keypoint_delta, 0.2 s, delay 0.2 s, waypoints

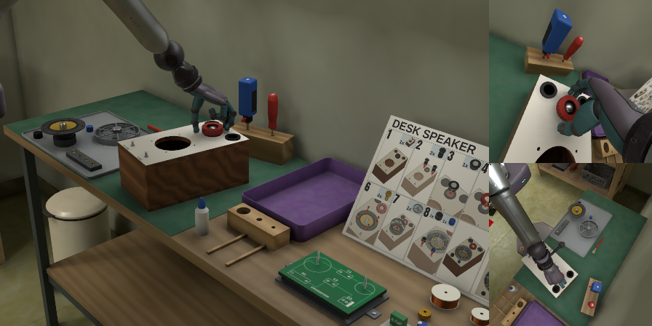R -84 671 1641, -1 100 -1, 94 1 34, 67, tips 15 6 125, 23 88 125, 6 88 126, -10 40 66, -22 39 59. Base. Camera 821, 0 43 90, 100 -1 0

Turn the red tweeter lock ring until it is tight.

R502497499543502451460500556t500500500m500500500r500500499l500500500 B500500500
